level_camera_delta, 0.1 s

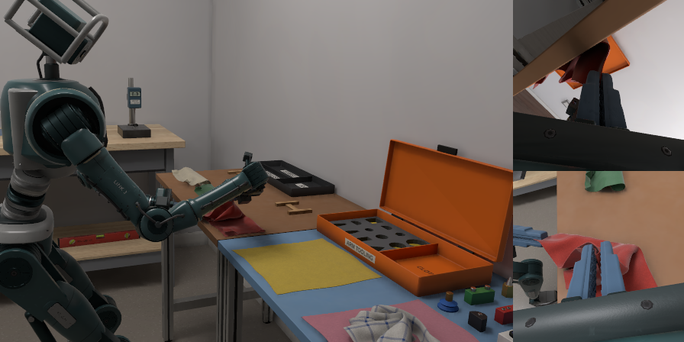R -58 435 1516, -31 53 79, 93 -1 37, 7. L -188 494 1558, 100 8 3, 4 -74 67, 2. Base. Camera 526, 1 23 97, 100 -3 0

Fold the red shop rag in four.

R495492509495499498497 L499496503484499500498 B500500500
